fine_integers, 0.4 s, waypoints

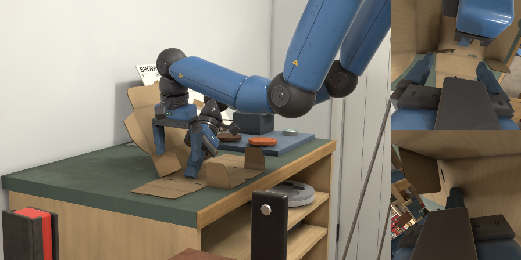R 525 67 16, 2 59 -80, 1 -80 -59, 0. L 537 111 79, 4 -18 -98, -100 0 -4, 94. Base. Camera -188 1291 371, 49 -86 -17, -87 -50 1
52548,6694,1605,-25053,-5,-221,0,53708,11072,7884,21359,-21491,2385,9400,0,0,0

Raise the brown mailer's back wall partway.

52292,6456,575,-25235,91,-53,0,52104,11147,6552,21256,-21347,1863,9336,-5,0,0
